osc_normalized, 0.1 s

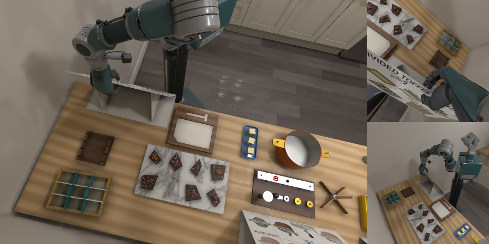R 44 -426 260, -29 41 -87, 52 -69 -50, 21, tips 15 29 124, 24 64 125, 6 64 125, -10 40 66, -21 39 60. Base. Camera 491 -525 935, -23 28 -93, 64 76 7

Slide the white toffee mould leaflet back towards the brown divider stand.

[-0.001, -0.001, -0.003, 0.000, 0.000, 0.000, 0.70, 0.000, 0.000, 0.000, 0.000, -0.011, 0.000, 0.000, -0.011, 0.000, 0.000, 0.000, 0.000, 0.000, 0.000, 0.000, 0.000, 0.000, 0.000]
